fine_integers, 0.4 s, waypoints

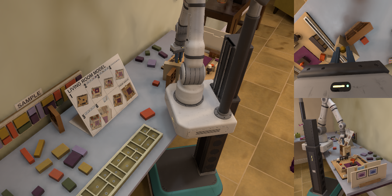R 27 -337 168, 1 1 -100, 96 27 1, 18. Base. Camera 475 976 1102, -14 -72 -68, -98 17 1
2653,-33681,16798,18957,24984,167,1841,0,0,0

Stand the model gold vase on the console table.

-5704,-40178,13855,21293,23084,-16,1531,-9,0,-1
